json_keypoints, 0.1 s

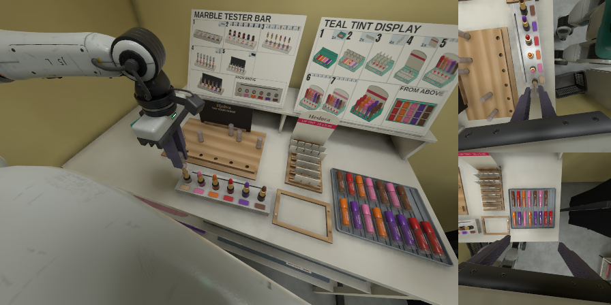R 420 -310 1131, 0 0 -100, 0 -100 0, 128. L 313 282 990, 0 0 -100, -97 -23 0, 21. Base. Head 28 49. Camera 138 36 1335, 57 31 -76, 47 -88 0
{"right": {"points": [419.7, -310.1, 1251.2, 419.8, -236.0, 1131.3, 419.6, -384.0, 1131.1]}, "left": {"points": [312.8, 282.3, 1110.1, 292.9, 277.7, 990.1, 332.8, 287.1, 990.1]}, "base": [0.0, 0.0, 0.000], "head": [0.489, 0.862]}

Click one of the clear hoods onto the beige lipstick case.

{"right": {"points": [420.2, -309.9, 1251.3, 420.2, -235.8, 1131.4, 420.1, -383.8, 1131.3]}, "left": {"points": [313.6, 281.8, 1107.7, 298.6, 278.5, 987.7, 328.1, 285.4, 987.7]}, "base": [-0.1, 0.0, 0.000]}
